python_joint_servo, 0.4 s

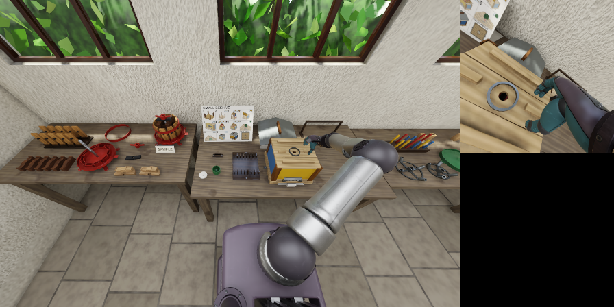R joints 49 71 24 61 11 21 -55, 656 -349 996, 3 1 -100, 100 -2 3, 61, tips 15 8 124, 24 83 126, 7 84 126, -10 41 60, -21 38 57. Torso joints 880. Base. Head 0 52. Camera 19 151 1759, 61 0 -79, 0 -100 0
arm.servo_j([0.862, 1.239, 0.421, 1.066, 0.194, 0.372, -0.958])
arm.gripper.move(0.061)
arm.move_thumb(0.015, 0.008, 0.124)
arm.move_index(0.024, 0.083, 0.126)
arm.move_middle(0.007, 0.084, 0.126)
arm.move_ring(-0.010, 0.041, 0.060)
arm.move_little(-0.021, 0.038, 0.057)
torso.move(0.880)
base.move(0.000, 0.000, 0.000)
head.move(0.000, 0.908)

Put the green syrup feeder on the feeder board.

arm.servo_j([0.799, 1.068, 0.397, 1.287, 0.212, 0.282, -0.864])
arm.gripper.move(0.069)
arm.move_thumb(0.015, 0.004, 0.124)
arm.move_index(0.024, 0.089, 0.126)
arm.move_middle(0.007, 0.089, 0.125)
arm.move_ring(-0.010, 0.040, 0.066)
arm.move_little(-0.020, 0.038, 0.058)
